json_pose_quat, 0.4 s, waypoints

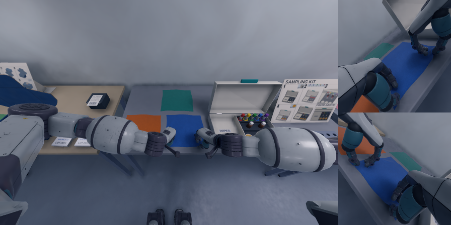R 434 -192 19, 2 1 -100, 94 35 3, 14, tips 22 45 150, 30 76 152, 6 81 153. L 440 -4 19, 3 -1 -100, -94 34 -3, 16, tips 22 -43 150, 30 -77 152, 6 -81 153. Base. Head 0 50. Camera 133 0 672, 64 0 -77, 0 -100 0
{"right": {"position": [0.434, -0.192, 0.019], "rotation": [0.005, 0.570, 0.822, 0.013], "gripper": 0.014, "thumb": [0.022, 0.045, 0.150], "index": [0.030, 0.076, 0.152], "middle": [0.006, 0.081, 0.153]}, "left": {"position": [0.440, -0.004, 0.019], "rotation": [0.009, -0.576, 0.818, -0.012], "gripper": 0.016, "thumb": [0.022, -0.043, 0.150], "index": [0.030, -0.077, 0.152], "middle": [0.006, -0.081, 0.153]}, "base": [0.000, 0.000, 0.000], "head": [0.000, 0.873]}

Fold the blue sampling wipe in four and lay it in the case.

{"right": {"position": [0.435, -0.191, 0.017], "rotation": [0.007, 0.570, 0.822, 0.014], "gripper": 0.028, "thumb": [0.022, 0.034, 0.153], "index": [0.030, 0.081, 0.155], "middle": [0.006, 0.082, 0.155]}, "left": {"position": [0.440, -0.004, 0.017], "rotation": [0.013, -0.576, 0.817, -0.015], "gripper": 0.028, "thumb": [0.022, -0.035, 0.154], "index": [0.030, -0.081, 0.155], "middle": [0.006, -0.082, 0.155]}, "head": [-0.002, 0.873]}
